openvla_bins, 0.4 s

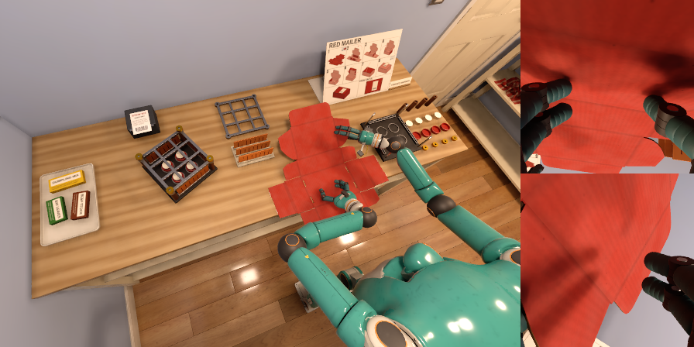R 360 -189 1078, -87 -29 39, -39 -6 -92, 61, tips 0 -40 145, 12 38 146, -12 37 146. L 308 62 1045, -30 -40 87, -91 38 -14, 60, tips 0 39 145, 12 -37 146, -12 -38 147. Base. Camera 974, 8 -40 -91

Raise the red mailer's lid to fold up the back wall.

139 144 94 194 118 86 118 128 129 128 128 128 128 128 128 128 128 128 128 128 128 128 120 128 128 128 128 128 128 128 128 128 128 128 128
